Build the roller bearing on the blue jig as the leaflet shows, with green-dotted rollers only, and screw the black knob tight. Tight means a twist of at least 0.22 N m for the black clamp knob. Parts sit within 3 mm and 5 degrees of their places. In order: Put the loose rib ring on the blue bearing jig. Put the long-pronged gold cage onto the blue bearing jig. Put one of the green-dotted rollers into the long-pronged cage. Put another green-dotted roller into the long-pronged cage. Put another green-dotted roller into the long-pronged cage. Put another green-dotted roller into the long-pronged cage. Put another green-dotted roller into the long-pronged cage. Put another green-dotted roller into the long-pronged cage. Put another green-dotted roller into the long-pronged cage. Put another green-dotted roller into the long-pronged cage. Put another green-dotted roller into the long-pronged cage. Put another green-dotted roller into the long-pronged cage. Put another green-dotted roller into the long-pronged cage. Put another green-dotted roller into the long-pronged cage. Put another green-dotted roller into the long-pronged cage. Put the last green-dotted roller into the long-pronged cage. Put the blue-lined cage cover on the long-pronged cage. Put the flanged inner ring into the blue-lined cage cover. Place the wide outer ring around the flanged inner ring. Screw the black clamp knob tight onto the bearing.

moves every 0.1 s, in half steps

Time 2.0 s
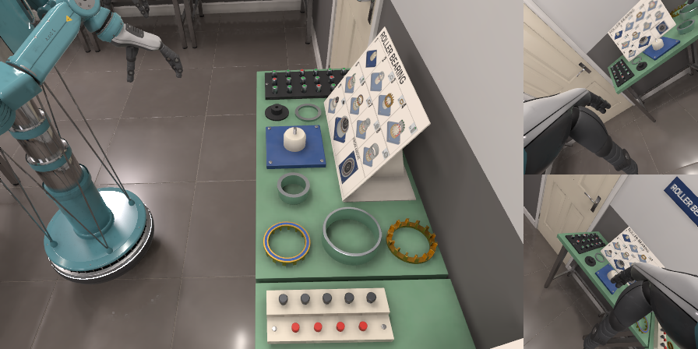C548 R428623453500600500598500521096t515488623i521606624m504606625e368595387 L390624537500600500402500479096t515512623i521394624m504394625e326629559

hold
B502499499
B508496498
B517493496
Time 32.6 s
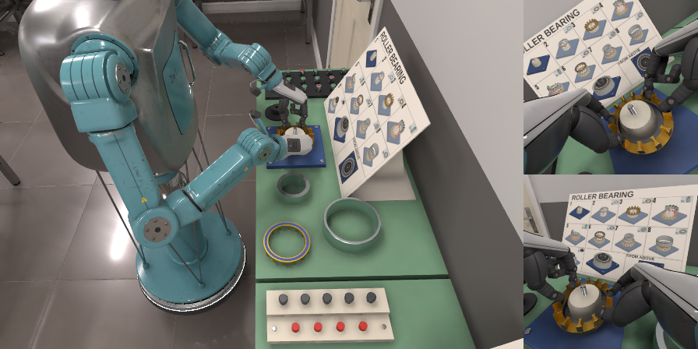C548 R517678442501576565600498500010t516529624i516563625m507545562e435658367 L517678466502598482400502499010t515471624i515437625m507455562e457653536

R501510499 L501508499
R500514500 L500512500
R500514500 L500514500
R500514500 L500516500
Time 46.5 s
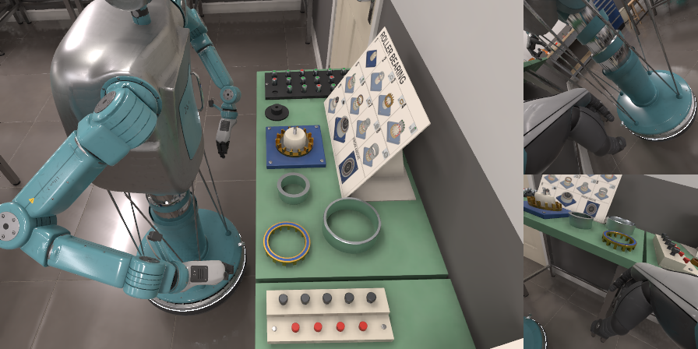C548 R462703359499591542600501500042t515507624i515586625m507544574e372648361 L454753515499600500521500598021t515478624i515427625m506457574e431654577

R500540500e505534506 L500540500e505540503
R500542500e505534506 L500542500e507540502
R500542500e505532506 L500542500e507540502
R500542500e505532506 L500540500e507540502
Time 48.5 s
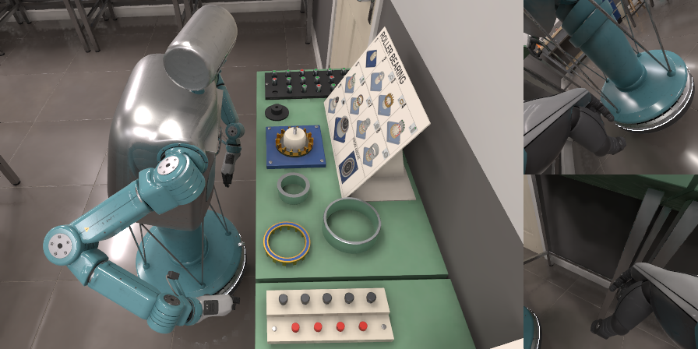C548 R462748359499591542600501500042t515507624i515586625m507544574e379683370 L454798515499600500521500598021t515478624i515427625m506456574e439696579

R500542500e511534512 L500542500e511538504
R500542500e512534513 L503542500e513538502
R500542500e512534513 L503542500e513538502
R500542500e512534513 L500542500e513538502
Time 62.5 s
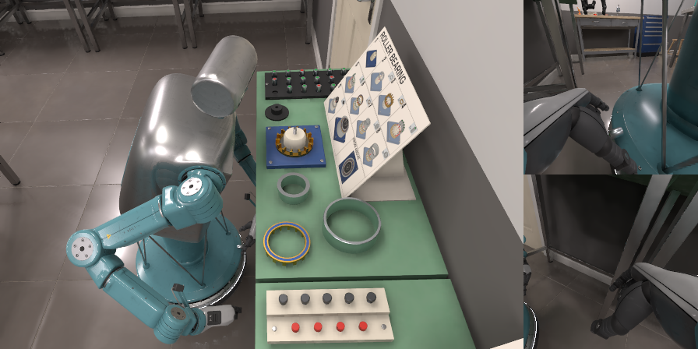C548 R462763359500591542600500500042t515507624i515586625m507544574e384697376 L467827457437578492493505600070t515512623i515396624m506457574e461749529

L502494496484530482500
L499494496484532482500
L500496497484532482500
L500496497485530484500
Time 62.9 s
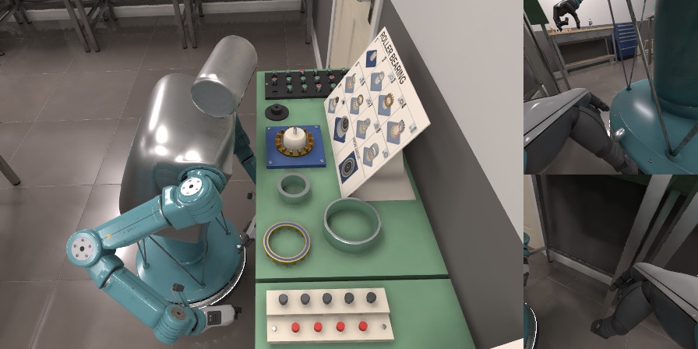C548 R462763359500591543600500500042t515507624i515586625m507544574e384697376 L467826457447584496517515597070t515512623i516398625m506457574e464749527

L500496497484530485500
L500496497484530482500
L499496499484530482500
L499496499484532482500
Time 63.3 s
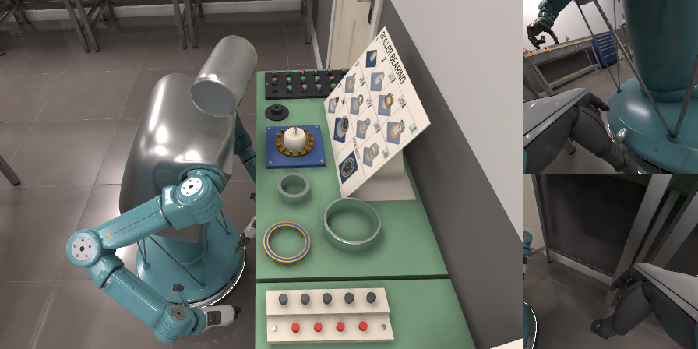C548 R462763359500591543600500500042t515507624i515586625m507544574e384697376 L467825457457590496540523589070t515512623i516398625m506457574e467749526

L500496497484532482500
L500496497484530482500
L499496499485530484500
L499496499485530484500
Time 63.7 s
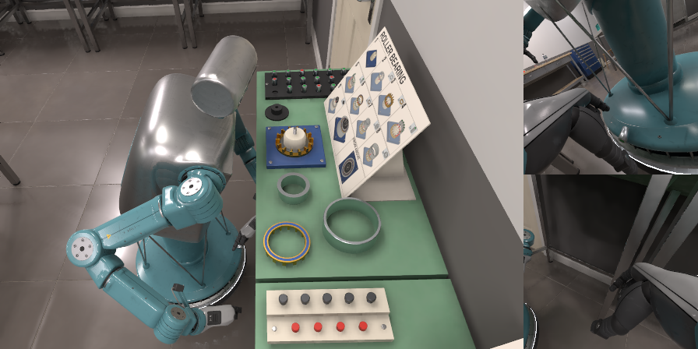C548 R462763359500591543600500500042t515507624i515586625m507544574e384697376 L468825456468594494561526575070t515512623i516398625m506457574e469749525

L499496499484530482500
L496498498484530482500
L496498498484532482500
L500500500500500500500
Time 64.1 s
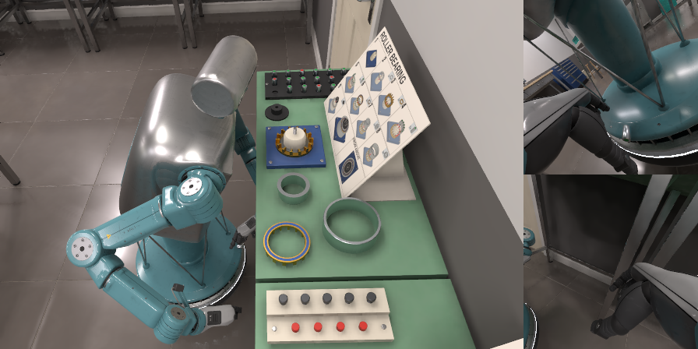C548 R462763359500591543600500500042t515507624i515586625m507544574e384697376 L468824455478597490578524558070t515512623i516398625m506457574e471748525

hold
hold
hold
hold
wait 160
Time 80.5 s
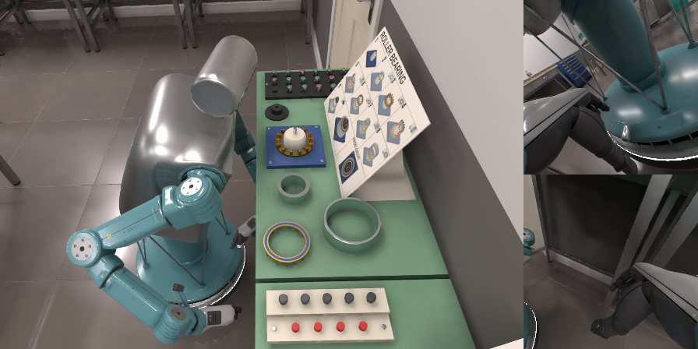C548 R462763359500591543600500500042t515507624i515586625m507544574e384697376 L468824456475596491573525564070t515512623i516398625m506457574e470749525

L514498501
L527496503501498501500
L525498502505492506500
L513502499511484512500
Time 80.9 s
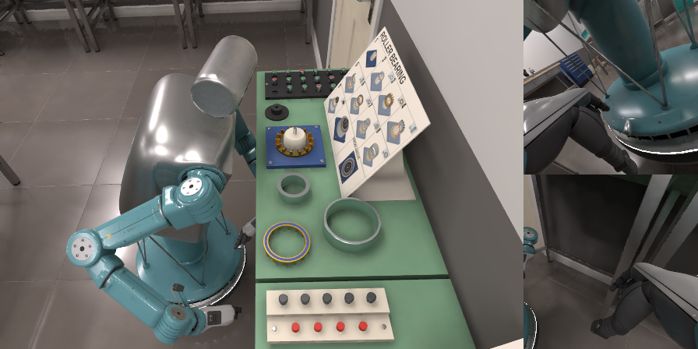C548 R462763359500591542600500500042t515507624i515586625m507544574e384697376 L472824456472596493570526567070t515512623i516398625m506457574e472748524

L504504499515476516500
L501504499516472518500
L497504497517472519500
L497504497517472519500
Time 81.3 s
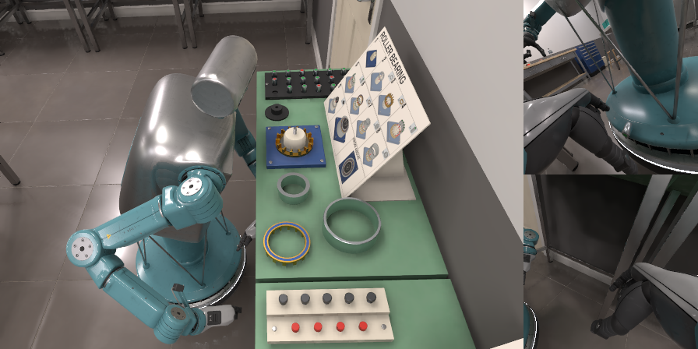C548 R462763359500591542600500500042t515507624i515586625m507544574e384697376 L471825456460592497552525582070t515512623i516398625m506457574e472749523

L497506500517472519500
L497506500517470519500
L497504500517470519500
L499504499517472519500
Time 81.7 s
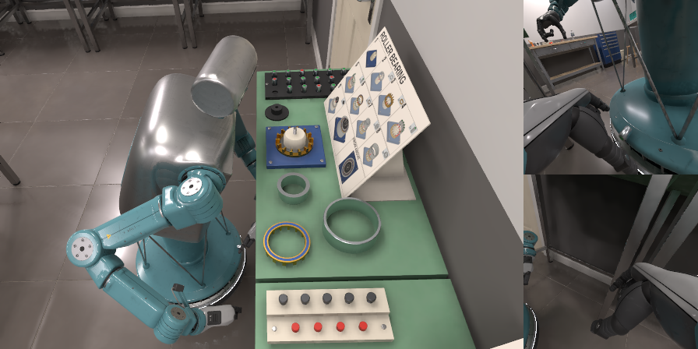C548 R462763359500591543600500500042t515507624i515586625m507544574e384697376 L470825456448585499530519594070t515512623i516398625m506457574e470749522

L497506500519472518500
L497504500519472518500
L499504501517472519500
L497506500517472519500
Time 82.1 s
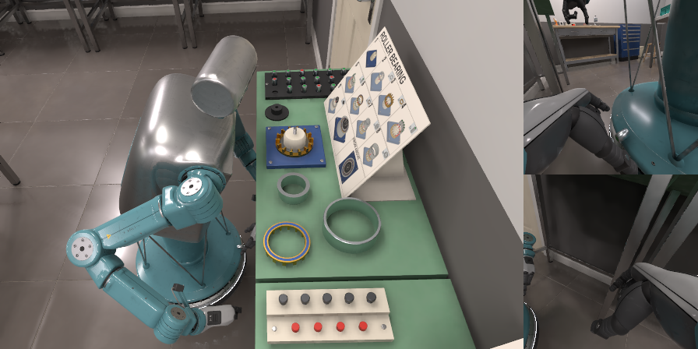C548 R462763359500591543600500500042t515507624i515586625m507544574e384697376 L469826456437577498508509599070t515512623i516398625m506457574e468749522

L497506500517472519500
L497504500516474518500
L499502501511484512500
L499502501504494504500
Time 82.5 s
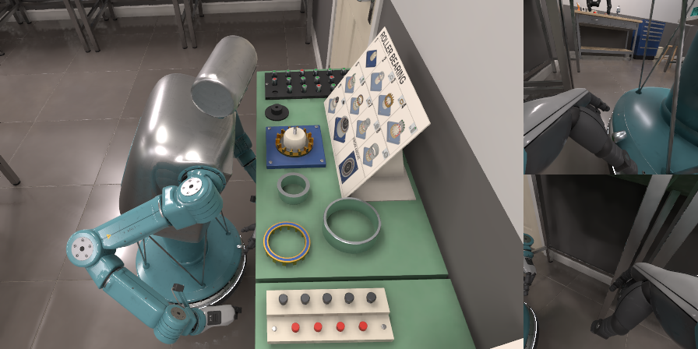C548 R462763359500591543600500500042t515507624i515586625m507544574e384697376 L469827456429571495493500600070t515512623i516398625m506457574e466750522

L500500500
hold
hold
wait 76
Lt500501500i500495499m500500501
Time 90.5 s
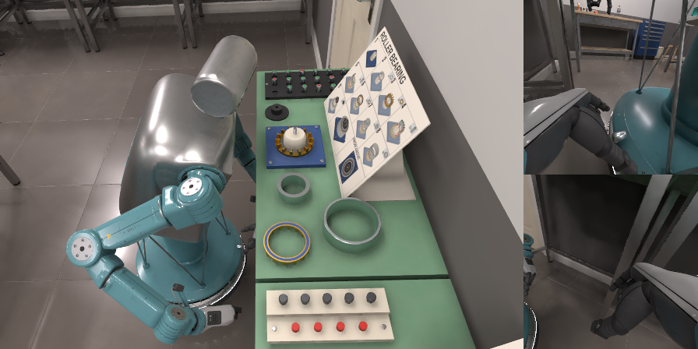C548 R462763359500591543600500500042t515507624i515586625m507544574e384697376 L469826455430571495493500600070t515512623i516397625m506457574e466750522

Lt501507497i501488495m499495511
Lt500515492i503482490m498475533
Lt502519487i505476484m498436537
Lt500516488i504487490m499423520
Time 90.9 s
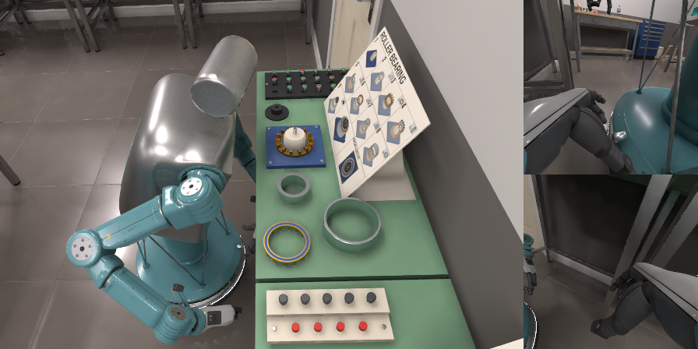C548 R462763359500591543600500500042t515507624i515586625m507544574e384697376 L469826455430571495493500600096t516530613i519375612m504414616e466750522

Lt499510491i503492492m500444500
Lt496504496m500475494
Lm500490495
Lt500501499i500499499m500494497
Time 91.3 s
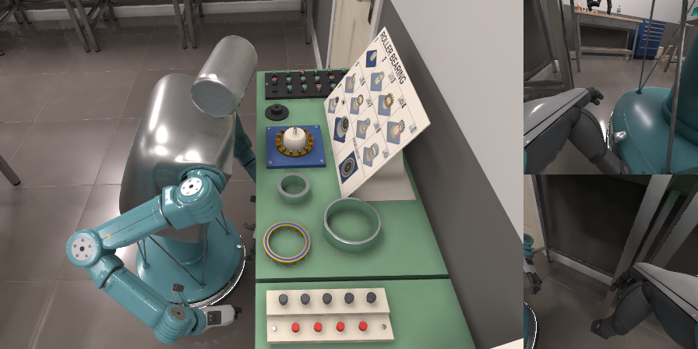C548 R462763359500591543600500500042t515507624i515586625m507544574e384697376 L469826455430571495493500600096t513536607i521371607m504372609e466750522

L497506500500498500500t502501499
L494514500
L494520500
L496522498
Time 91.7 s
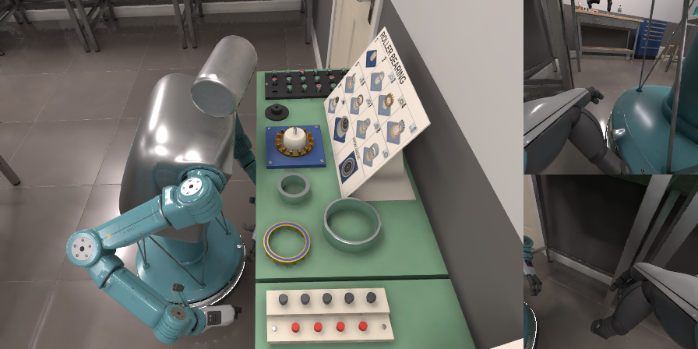C548 R462763359500591542600500500042t515507624i515586625m507544574e384697376 L468830455430571494492500600096t515536607i521370607m504370608e466750521

L496522498
L493522498
L494518500
L497510500
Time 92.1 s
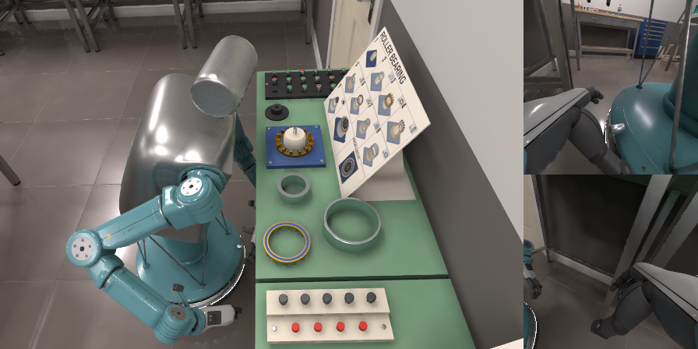C548 R462763359500591542600500500042t515507624i515586625m507544574e384697376 L467834455429571494492500600096t515536607i521370607m504370608e467750517

hold
hold
hold
L500500500500498500500t500499500i499501501m500501501
Lt501495505i498506507m500515506
